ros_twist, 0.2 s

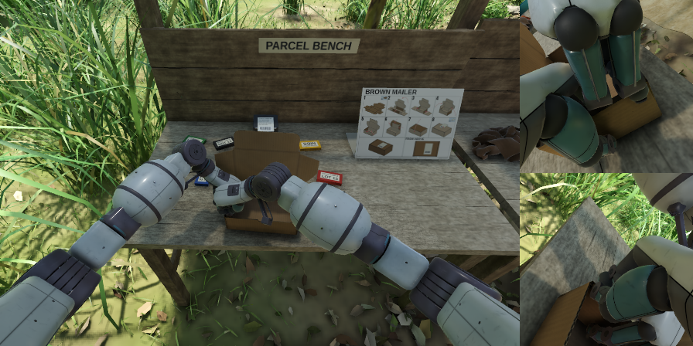R 625 101 77, 36 8 -93, 6 99 11, 0, tips 46 81 124, 29 55 80, 7 50 81. L 666 104 29, 0 -1 -100, 9 100 -1, 6, tips 21 -46 152, 30 -72 154, 6 -73 153. Base. Head 0 46. Camera 112 -1 766, 70 0 -72, 0 -100 0

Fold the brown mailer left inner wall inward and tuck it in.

right_twist: {linear: {x: 0.004, y: -0.002, z: -0.008}, angular: {x: 0.00, y: 0.00, z: 0.00}}
right_gripper: {position: 0.000}
right_thumb: {thumb_x: 0.003, thumb_y: -0.008, thumb_z: 0.009}
right_index: {index_x: -0.003, index_y: 0.003, index_z: -0.005}
right_middle: {middle_x: 0.000, middle_y: 0.000, middle_z: 0.000}
left_twist: {linear: {x: 0.000, y: 0.000, z: 0.000}, angular: {x: 0.00, y: 0.00, z: 0.00}}
left_gripper: {position: 0.000}
left_thumb: {thumb_x: 0.000, thumb_y: 0.000, thumb_z: 0.000}
left_index: {index_x: 0.000, index_y: 0.000, index_z: 0.000}
left_middle: {middle_x: 0.000, middle_y: 0.000, middle_z: 0.000}
cmd_vel: {linear: {x: 0.000, y: 0.000}, angular: {z: 0.00}}
head: {pan: 0.00, tilt: 0.00}
